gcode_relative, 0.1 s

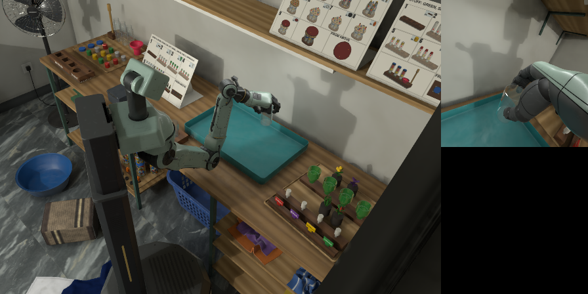R 664 232 261, 42 16 -90, 83 -47 31, 54, tips 20 19 149, 31 93 150, 8 91 150, -13 52 67. Base. Camera -116 -1086 1400, 28 68 -68, 93 -36 3

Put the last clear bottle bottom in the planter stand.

G91 G1 X-11.6 Y21.5 Z0.0 A0.0 B-0.1 C1.1 S39.1
